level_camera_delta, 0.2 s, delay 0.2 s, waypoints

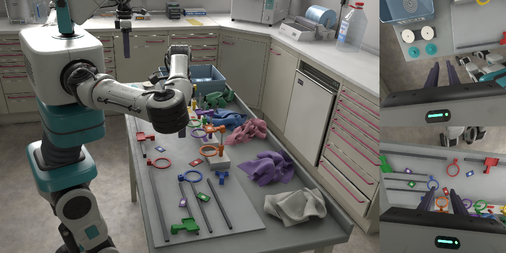R -13 561 979, 3 100 3, -20 -2 98, 48. L -281 483 1542, 0 100 0, 24 0 -97, 24. Base. Camera 738, 2 49 87, 100 -3 0

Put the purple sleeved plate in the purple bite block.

R488522444503515501500 L500500500500500500500
